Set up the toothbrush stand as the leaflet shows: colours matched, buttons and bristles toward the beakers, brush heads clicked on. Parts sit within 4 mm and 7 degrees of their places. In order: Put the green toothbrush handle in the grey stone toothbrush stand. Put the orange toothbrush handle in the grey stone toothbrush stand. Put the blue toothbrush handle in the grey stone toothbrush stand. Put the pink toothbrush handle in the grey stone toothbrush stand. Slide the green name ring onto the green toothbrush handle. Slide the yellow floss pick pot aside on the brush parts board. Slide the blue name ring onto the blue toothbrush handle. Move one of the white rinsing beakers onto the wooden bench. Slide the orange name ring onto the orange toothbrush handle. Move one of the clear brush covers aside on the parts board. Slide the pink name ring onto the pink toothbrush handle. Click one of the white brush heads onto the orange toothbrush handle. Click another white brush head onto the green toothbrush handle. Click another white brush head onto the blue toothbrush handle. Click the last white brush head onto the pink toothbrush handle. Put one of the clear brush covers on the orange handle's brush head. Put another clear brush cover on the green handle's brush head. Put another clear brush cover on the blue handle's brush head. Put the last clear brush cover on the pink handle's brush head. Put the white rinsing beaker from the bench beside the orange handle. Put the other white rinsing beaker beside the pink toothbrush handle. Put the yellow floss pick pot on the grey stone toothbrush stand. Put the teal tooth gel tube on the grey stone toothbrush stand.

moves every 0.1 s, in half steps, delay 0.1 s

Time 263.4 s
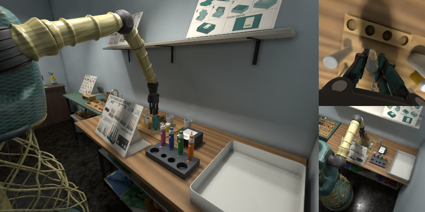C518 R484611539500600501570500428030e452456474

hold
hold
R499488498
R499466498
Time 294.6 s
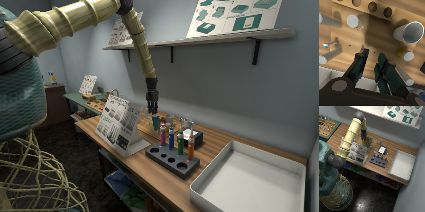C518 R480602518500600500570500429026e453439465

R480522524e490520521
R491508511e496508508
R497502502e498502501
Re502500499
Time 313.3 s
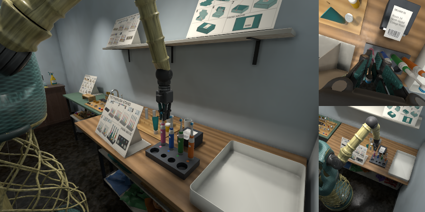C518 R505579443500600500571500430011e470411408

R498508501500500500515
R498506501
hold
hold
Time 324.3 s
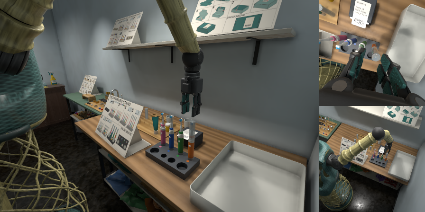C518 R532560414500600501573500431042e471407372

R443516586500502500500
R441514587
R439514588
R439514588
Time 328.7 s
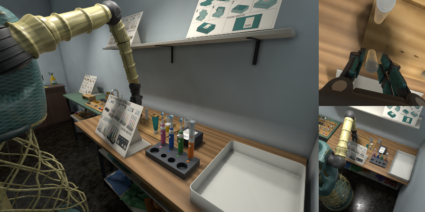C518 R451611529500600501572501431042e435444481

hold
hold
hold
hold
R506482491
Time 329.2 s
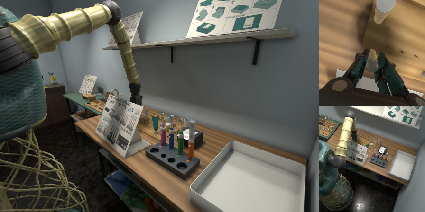C518 R451611529500600501572501431025e435444481

R517462479
R535448459
R548446440
R557442431
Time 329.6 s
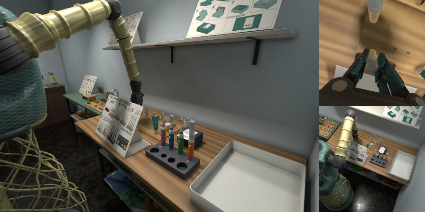C518 R458601521500600501572501431025e439434473

R556440430
R553438429
R552438428
R551440426
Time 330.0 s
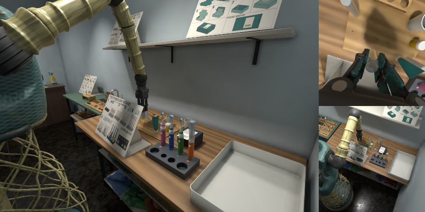C518 R470587505500600501573501431025e447421457

R551444423
R550446421
R550448421
R552450420e524462418
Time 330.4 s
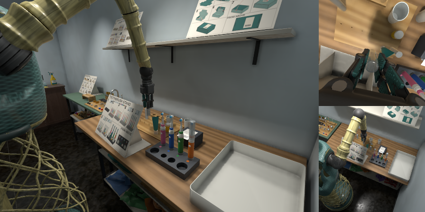C518 R482575488500600501573501431024e453411440

R554454419e524466415
R555458418e521470415
R554460416e518474417
R555462414e515476417
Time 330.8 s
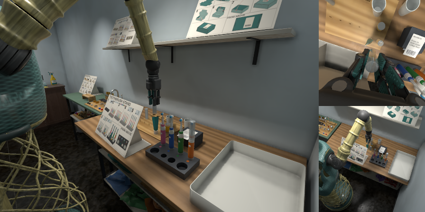C518 R492567472500600501573501431024e458404420

R556462415e514478418
R553460415e511480417
R551458416e505480416
R550460414e502482416
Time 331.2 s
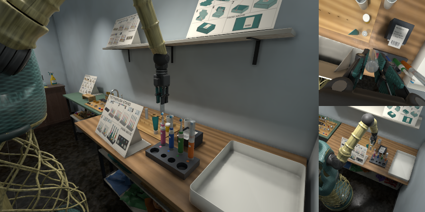C518 R505558454500600501573501431024e461399400

R550460414e501486417
R552466413e503492420
R552476413e504498424
R550488417e508504434
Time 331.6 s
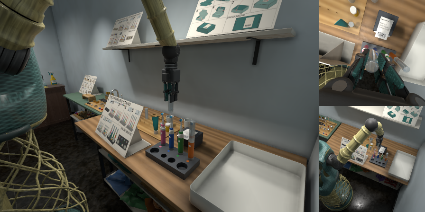C518 R516550434500600501573501431024e462398381

R541496423e509508445
R529500443e505506462
R515502465e504506481
R505500487e501502494
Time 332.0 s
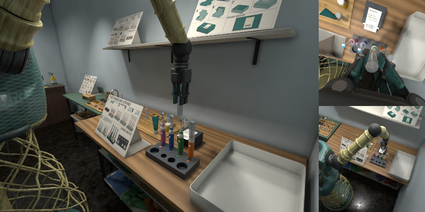C518 R524550419499600501573501431024e464399371

hold
hold
R499512498
R498526497
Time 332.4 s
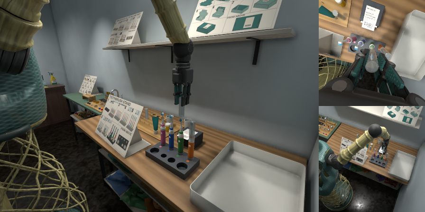C518 R525551418500600501573501431024e464400372

R499536498
R501542502
R499556503
R499566503
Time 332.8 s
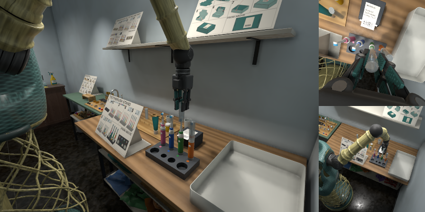C518 R525561418500600501572501431024e469405375

R499558503
R499542503
R498530501
R497524499
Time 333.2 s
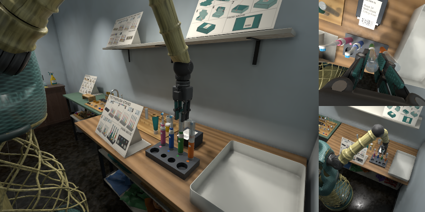C518 R525571418500600501572501431024e475411380

R497520499
R500518500
R500510500
R498502501
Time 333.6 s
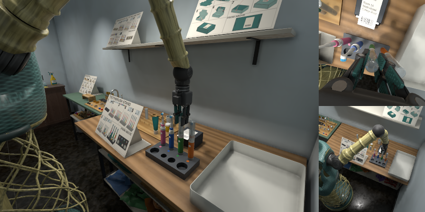C518 R525575418500600501572501431024e476414381

hold
hold
hold
R500502500500500500517
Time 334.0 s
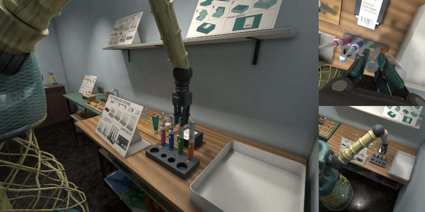C518 R525575418500600501572500431024e476414381

hold
hold
hold
R498492501
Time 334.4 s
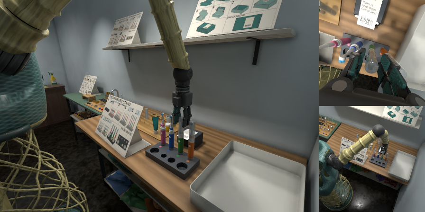C518 R525576418500600501572501431042e476414381

R498470501
R497444499e475468474
R497426499
R495426503
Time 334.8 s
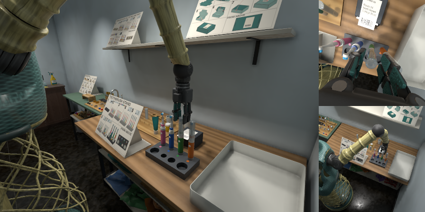C518 R525565418500600501572501431042e471408377

R486458529
R475494559
R468516583
R462520597
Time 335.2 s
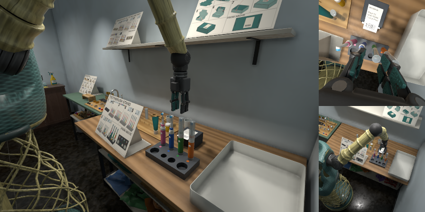C518 R521561427500600501572500431042e468404385

R456518598
R455516600
R455516600
R457518600e492514573
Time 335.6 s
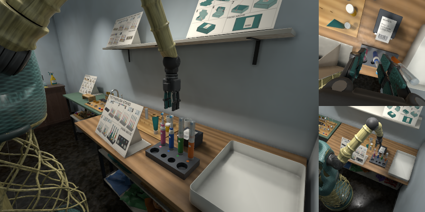C518 R512565448500600500572500431042e466406405

R459520599
R459520599
R456518598
R457518600
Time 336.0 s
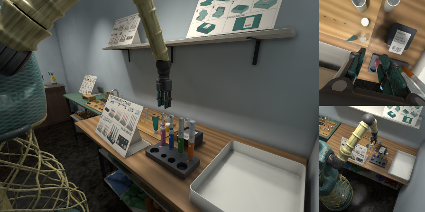C518 R503570470500600500572500431042e463410423

R457518600
R459518599
R458518597
R458518597
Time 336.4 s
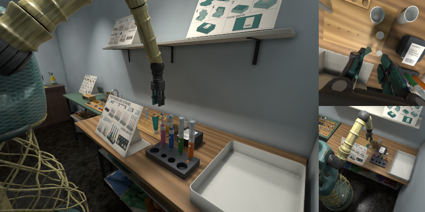C518 R493574492500600500572500431042e457415440

R456518598
R457518600
R459520599
R458520597e477538558
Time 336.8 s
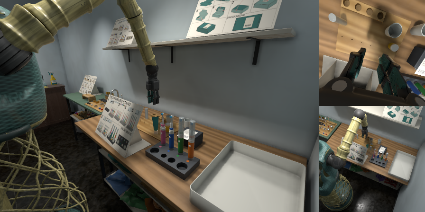C518 R484578514500600500572500431042e450422455

R456520598
R458520597
R459518599
R459516596
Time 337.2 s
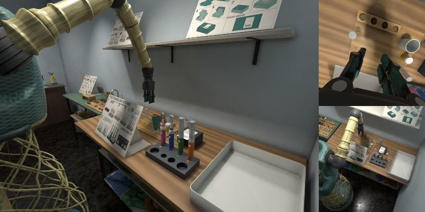C518 R473583538500600500572500431042e443432468

R466518577
R477524555
R489542530
R496560508
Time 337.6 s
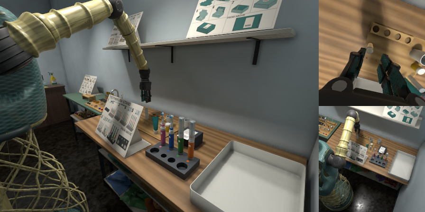C518 R467590551500600500572500431042e439441477

R500556500
R502538499
R501518497
hold
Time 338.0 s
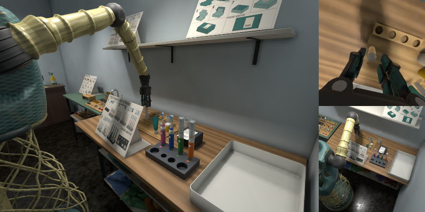C518 R468599551500600500572501431042e440448479

hold
hold
R500520500
R498540501
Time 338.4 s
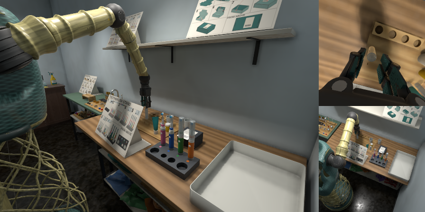C518 R468599551500600501572501431042e440449480

R498548501
R501544502
R500532500
R497520499
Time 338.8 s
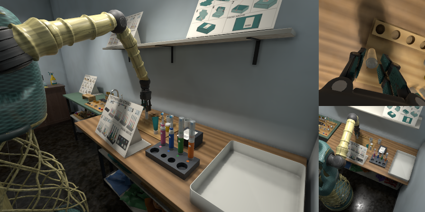C518 R468610551500600501572501431042e441456482

R497510499
hold
hold
R500498500500500500460
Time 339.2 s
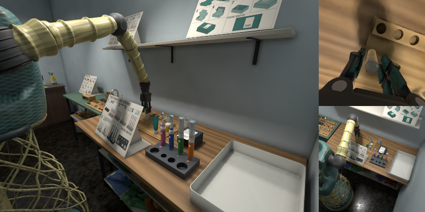C518 R467611551500600501572501431042e441457483

hold
hold
hold
hold
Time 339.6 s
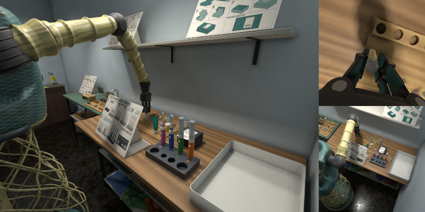C518 R467611551500600501572501431025e441457483

hold
R503484491
R508468477
R517458451
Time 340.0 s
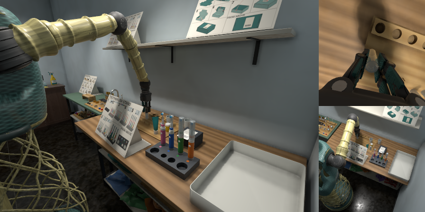C518 R468608549500600501572501431025e441453481

R526456429
R533454414
R533452411
R533450411e533438438
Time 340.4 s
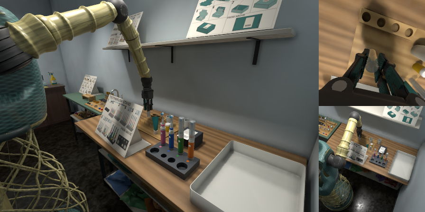C518 R476596529500600501572501431025e447439470

R533450411e531440435
R533450411e526442436
R533450411e522444434
R535450413e521446432
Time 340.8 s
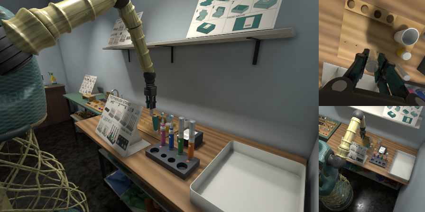C518 R483587512500600501572501431025e453426456

R533452411e520450430
R535452410e519452426
R533454411e518456424
R535454410
